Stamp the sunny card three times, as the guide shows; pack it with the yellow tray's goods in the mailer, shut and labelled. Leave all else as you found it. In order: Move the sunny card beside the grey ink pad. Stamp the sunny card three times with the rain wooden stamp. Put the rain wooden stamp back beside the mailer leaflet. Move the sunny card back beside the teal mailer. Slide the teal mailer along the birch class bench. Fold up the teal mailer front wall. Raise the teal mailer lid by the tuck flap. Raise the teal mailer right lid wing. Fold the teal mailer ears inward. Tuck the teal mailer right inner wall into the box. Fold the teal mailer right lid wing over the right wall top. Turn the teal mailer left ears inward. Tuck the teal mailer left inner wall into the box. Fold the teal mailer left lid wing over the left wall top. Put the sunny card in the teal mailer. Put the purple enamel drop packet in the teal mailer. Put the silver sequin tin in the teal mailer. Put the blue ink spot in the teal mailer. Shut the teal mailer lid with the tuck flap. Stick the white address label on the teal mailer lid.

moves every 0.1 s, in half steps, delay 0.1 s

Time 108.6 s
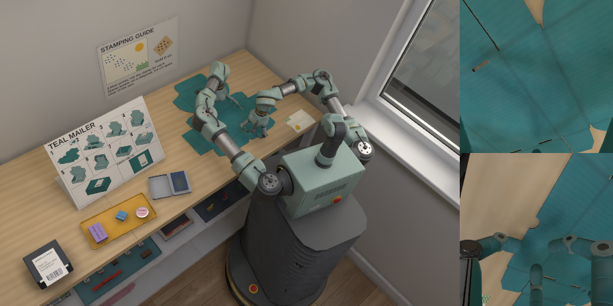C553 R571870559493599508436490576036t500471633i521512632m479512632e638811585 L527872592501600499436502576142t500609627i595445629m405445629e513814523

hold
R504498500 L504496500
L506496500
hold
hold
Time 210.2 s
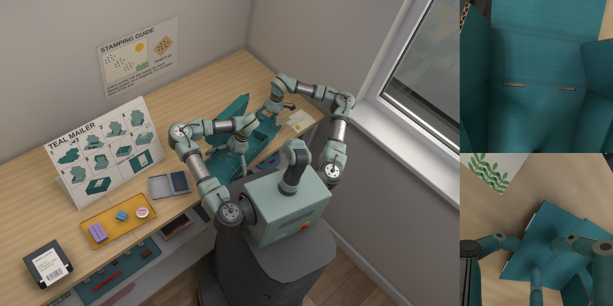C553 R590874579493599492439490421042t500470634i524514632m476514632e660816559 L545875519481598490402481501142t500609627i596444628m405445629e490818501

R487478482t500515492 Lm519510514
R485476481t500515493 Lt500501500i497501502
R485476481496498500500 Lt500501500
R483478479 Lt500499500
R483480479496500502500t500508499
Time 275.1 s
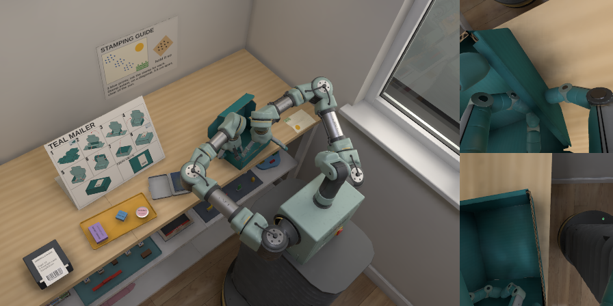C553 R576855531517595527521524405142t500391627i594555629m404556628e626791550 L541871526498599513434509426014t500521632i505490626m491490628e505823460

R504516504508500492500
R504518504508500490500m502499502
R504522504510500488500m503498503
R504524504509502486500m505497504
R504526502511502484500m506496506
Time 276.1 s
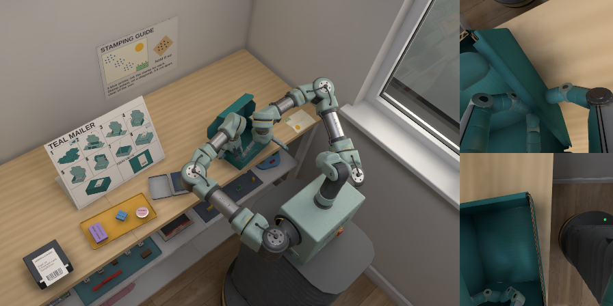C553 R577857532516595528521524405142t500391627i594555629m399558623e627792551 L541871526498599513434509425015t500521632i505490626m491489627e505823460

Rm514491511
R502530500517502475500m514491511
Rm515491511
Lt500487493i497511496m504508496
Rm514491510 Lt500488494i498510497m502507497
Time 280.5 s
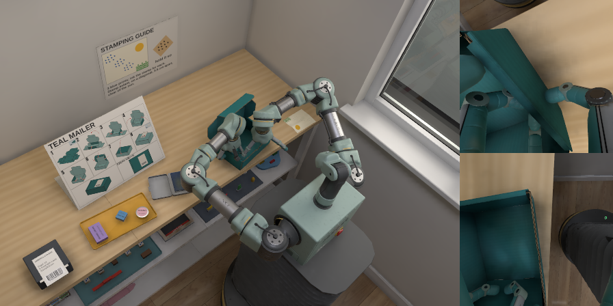C553 R576857532514595527521523405142t500391627i594555629m402556627e628792552 L541873526499599513434509425024t500521632i511487630m482487632e505824460

Rm517489512
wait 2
R506524502517504475500 Lt500495499i497508497m507505496
R504518500515504477500 Lt500489495i489512490m516509489
R504510500513502480500m517488512 Lt500482490i481516482m523513481
R504502500511502484500 Lt500481488i480517479m520514481
R502494498510502488500m506495505 Lt500479488i484517483m513513489
R496476492504502498500m491507494 Lm512513490
R496474490500500502500m487509491
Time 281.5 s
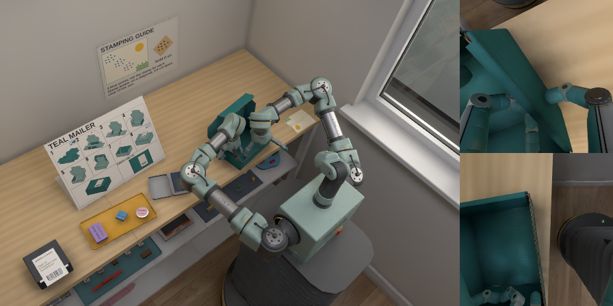C553 R577857532519594528521524405142t500391627i594555629m418546638e625791550 L541873526498599512434508425016t500520632i506488627m492488626e505823460

R496474492496500506500 Lt500480487m512513489
R496474494496500506500 L500502498
R496476494494500506500 L500496498t500480486i485517481
R498484496496500504500m499501499
hold
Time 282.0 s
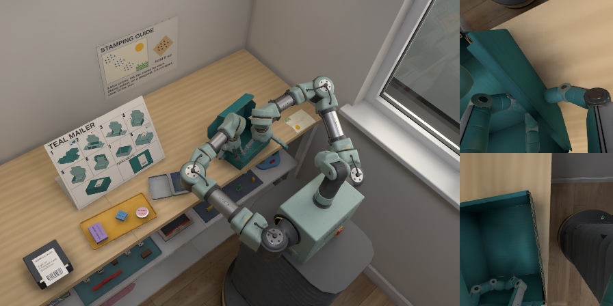C553 R576852531516595526520523405142t500391627i594555629m405555629e627788550 L541872526498599512434508425015t500519633i505489628m492489628e505823460

hold
hold
L502496498t500480486i483514481m514510490
Lt500479486i484514485m515509490
Lt500480486m515511487
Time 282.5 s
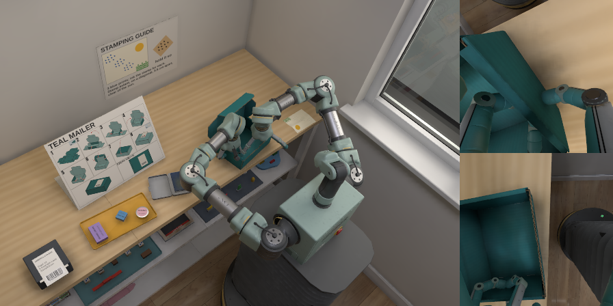C553 R575851530515595525520522405142t500391627i594555629m404555628e627788550 L541872526499599512434508425007t500516632i505493627m492493627e505823460

Lt500480485i483513484
Li483514483m515512485
hold
Li483514482
hold
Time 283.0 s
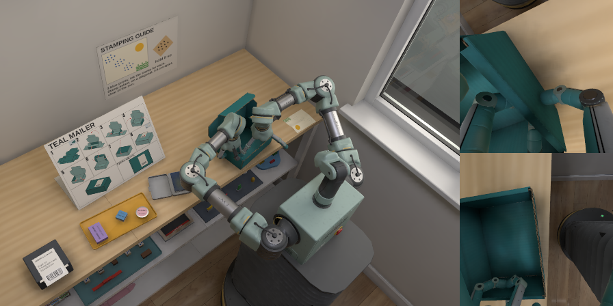C553 R575851530515596525520522405142t500391627i594555629m404555628e627788550 L541872526498599512434508425006t500514633i505493629m493493628e505823460

Lm516512484
hold
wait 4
R500500500
hold
hold
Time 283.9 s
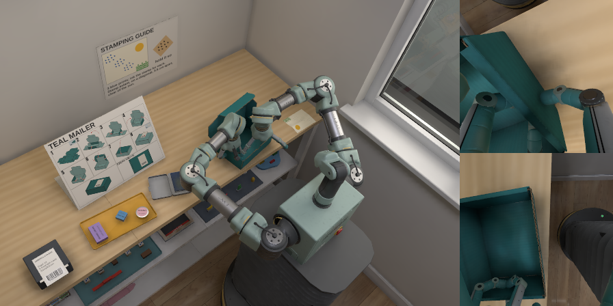C553 R575851531515596525520522405142t500391627i594555629m404555628e627788550 L541872526498599512434508425006t500514633i505493629m493493629e505823460

hold
R502496496
R502498496 Lt500481485i484514483m515512485
R502508496 L500500498t500482486i485513485m513511487
R502518498 L500502498t500483488i486512487m512510489
R502522500502500498500 L500504498t500484488i487512488m511510490
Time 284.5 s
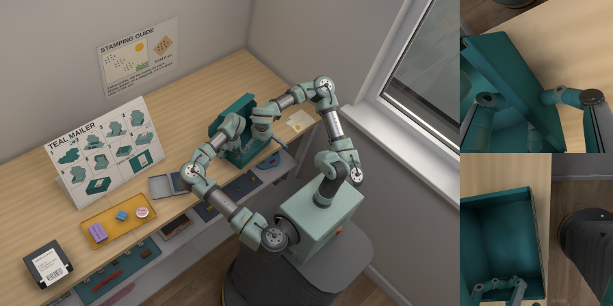C553 R576852530515596525520522405142t500391627i594555629m404555628e627789550 L541872526498599512434508425006t500514633i505493629m493493629e505823460

R502518502504500496500 L500506498i488511488m511509490
R504514502506500496500 L500508498t500485489i488511489m510509491
R504510502506500494500
R506512504504500494500 L502508498i489511489
R506514504506500492500
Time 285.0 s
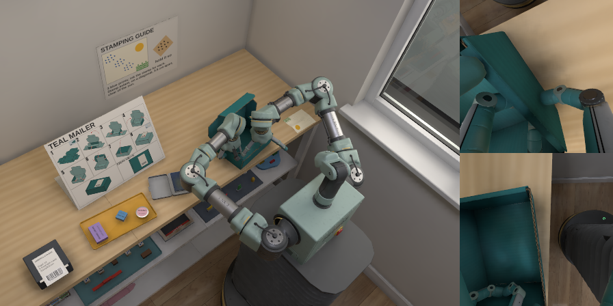C553 R576855531517595528520524405142t500391627i594555629m403556627e626790551 L541872526498599513434508425006t500514633i505493629m493493629e505823460

R506518504506500490500m502499502 Lt500486490
R506520504508500488500m503498503 Lm509509491
R506524504509500486500m505498504
R506526504511500486500m506497505 L502508500
R506530504513500484500m507496506
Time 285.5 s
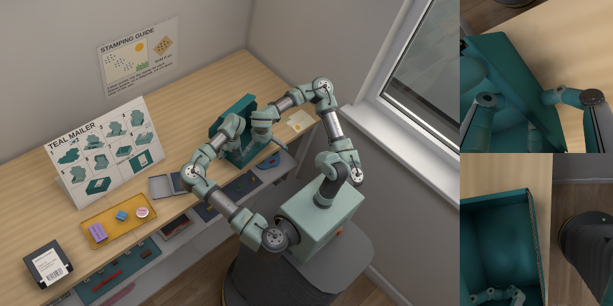C553 R577856532517595528521524405142t500391627i594555629m400557624e626791551 L541872526498599513434508425006t500514632i505493629m493493629e505823459

R508532504513502482500m508496507
R508534504515502477500m510495508
R508534504m511495509
Rm512494510
Rm513493511
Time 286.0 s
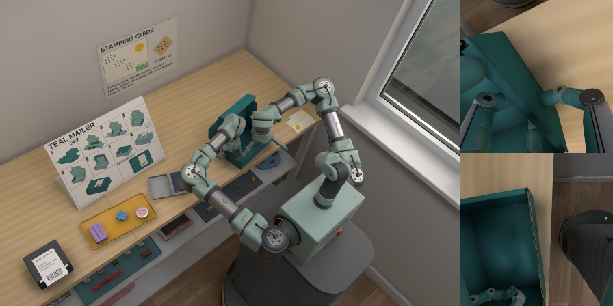C553 R577857532515595527520524405142t500391627i594555629m400558624e627792552 L540873526498599513434508425006t500514632i505493629m493493629e505824460

Rm514492511
Rm515491512
R506530502m516490512
Lt500488492i491510491m507507493
Lt500491495i495508496m503505497
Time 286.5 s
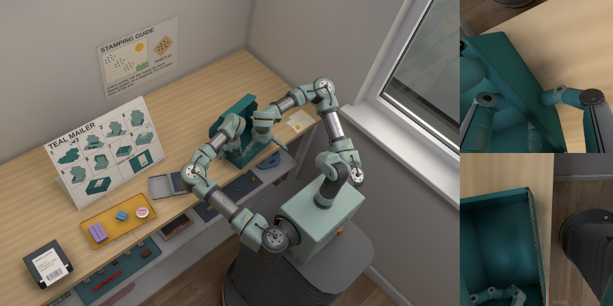C553 R577857532514595527520524405142t500391627i594555629m401557625e628792552 L541873526498599513434508425006t500514632i505493629m493492629e505824460

R508534504519502471500 Lt500493497i498506498m501504499
Lt500495497i500505499m499503500
Rm514491510 Lt500496498i501504500m497502501
Li502504500m497501501
Lt500497499i502503500m496501501
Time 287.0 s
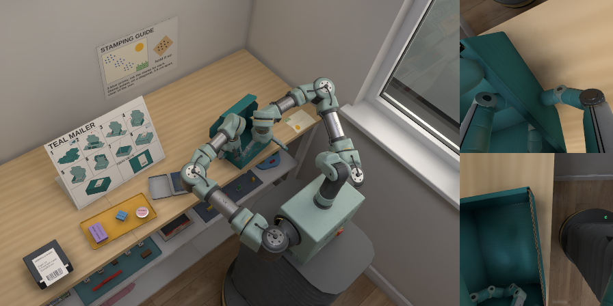C553 R577857532514595526520523405142t500391627i594555629m402557626e628792552 L541873526498599513434508425007t500514632i505492630m491492629e505824460

Lt500498500i503503501m496500502
hold
hold
R508528502517502477500 Lt500499500i503502501
R506520502513502482500
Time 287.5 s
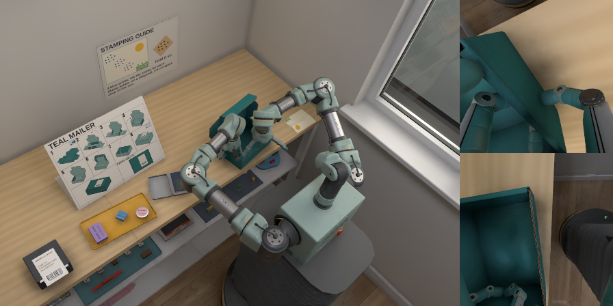C553 R577857532514595526520523405142t500391627i594555629m402557626e628792552 L541873526498599513434509425010t500514632i506492630m488491631e505824460

R506514500511502486500m514491510
R506506500508500488500 Li502502501m498500501
R506498500506500492500 Li502502501
R504492500504500496500
R500478496m495503497 Lm500501500
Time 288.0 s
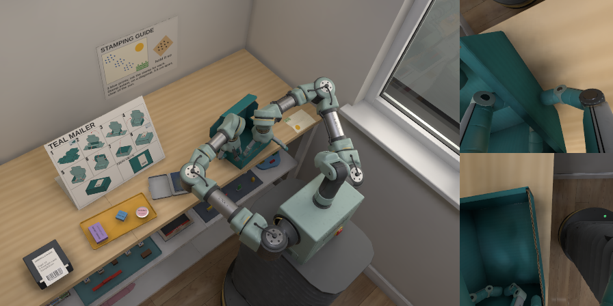C553 R577857532514596525520522405142t500391627i594555629m415549636e629793553 L541873526499599512434508425011t500514632i508492631m487491632e505824460

R504472500504502500500m490506493 L502500496
R521478521504512504500m490506493
R540488549504526508500
R544498568506534512500
R535508575506536514500
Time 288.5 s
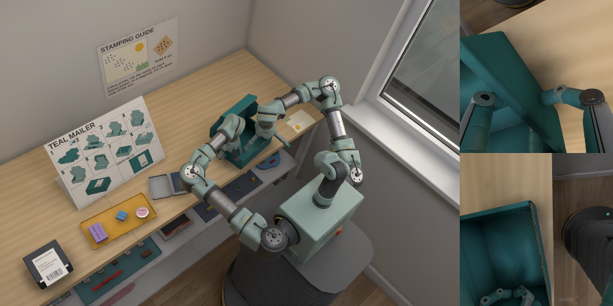C553 R581853537513596526511525404142t500391627i594555629m406554630e634791553 L541873526499599513434509425012t500514633i508492631m487491632e505824460

R510534566506532512500m499501499
R494560554504526510500
R489576532502516506500
R493576514502508504500
R498560500
